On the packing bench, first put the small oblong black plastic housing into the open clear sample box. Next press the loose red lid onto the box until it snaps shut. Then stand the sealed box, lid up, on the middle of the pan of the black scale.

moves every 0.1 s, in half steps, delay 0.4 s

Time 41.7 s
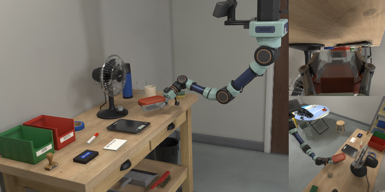C516 R509675787423551461546500411076e616659769

R428504409500516500500
R428502409502516500500
R427502411502516502500
R429504414500514502500
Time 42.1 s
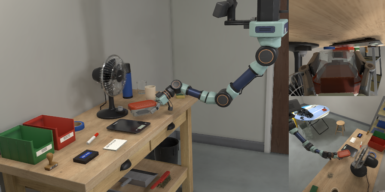C516 R494676768419550469536500407076e611659758

R440508423500512500500
R450514439502512500500
R471518464
R492518487
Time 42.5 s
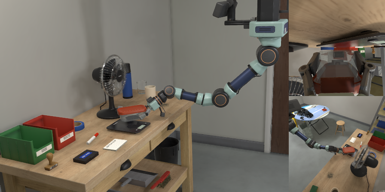C516 R479677749416550478525501403076e603654748

R502512502
R500506502500500500520
hold
hold
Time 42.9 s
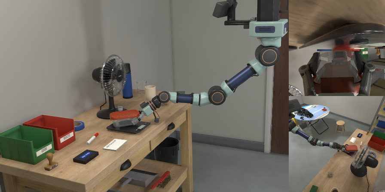C516 R472680740415551483520501402076e598649743

hold
hold
hold
hold
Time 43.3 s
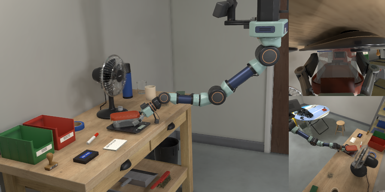C516 R472681741415550483520501402095e598649743

hold
R518490502
R539476507
R559464512
R569450514
R569434512
R565424511
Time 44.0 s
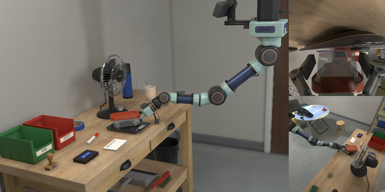C516 R475679741415551483520501402096e601653743

R547432509
R531450506
R514474502
R504492501
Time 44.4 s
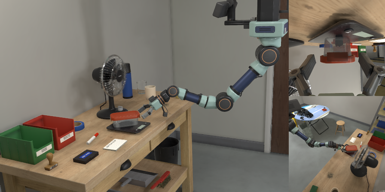C516 R489668744415551484520502402096e611662744

hold
hold
hold
hold
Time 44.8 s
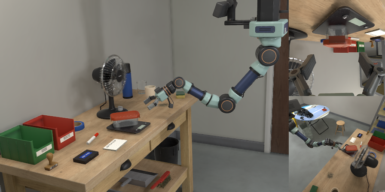C516 R495659745415551483520502402096e612663744

hold
hold
hold
hold
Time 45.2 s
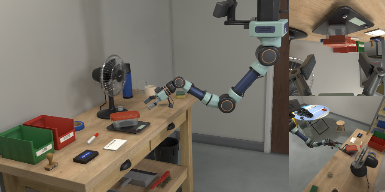C516 R495659745415551483520501402096e612663744

hold
hold
hold
hold
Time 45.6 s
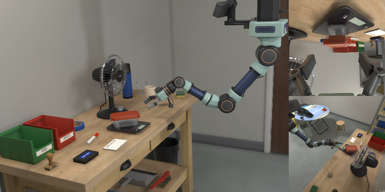C516 R495659745415551483520501402096e612663744

done
